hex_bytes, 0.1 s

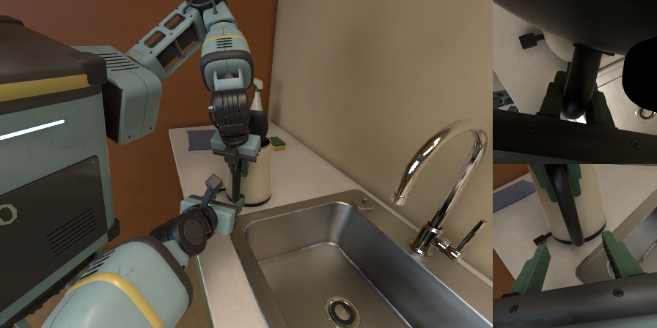R -34 355 448, 31 30 90, 94 0 -33, 65. L -6 323 537, 10 94 34, 95 1 -30, 24. Camera 469, 2 49 87, 100 -4 0

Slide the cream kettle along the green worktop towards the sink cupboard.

80080080080080080068B800800800800800800FD4
